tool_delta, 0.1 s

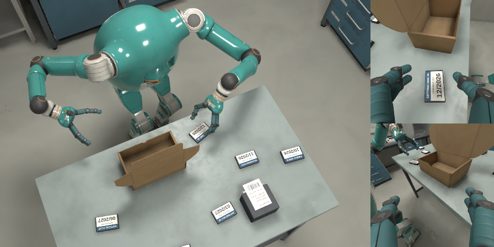R -375 1648 781, 86 47 -19, -25 7 -97, 126, tips 0 -75 146, 12 74 147, -12 74 147. L 86 1669 806, -49 73 -49, -61 11 78, 82, tips 0 50 145, 12 -49 147, -12 -49 147. Base. Camera 2620, 1 90 44, 100 -1 0

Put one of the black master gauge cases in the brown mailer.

R500500500 L466501493497501502501t500500500i500499500m500500500 B500500500
